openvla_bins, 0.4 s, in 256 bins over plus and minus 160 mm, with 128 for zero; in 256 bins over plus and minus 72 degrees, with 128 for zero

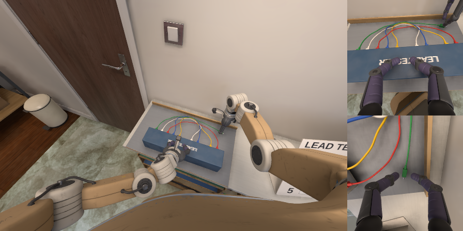R 274 78 798, 0 59 81, 53 -68 50, 25, tips 0 -21 146, 0 21 146. L 31 141 676, 27 -14 95, 93 30 -22, 20, tips 0 18 146, 0 -19 147. Base. Camera 738, 0 -59 -81

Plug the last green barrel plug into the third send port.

127 138 140 128 133 136 51 128 128 128 128 128 128 128 128 128 128 128 128 55 128 128 128 128 129 127 128 128 128
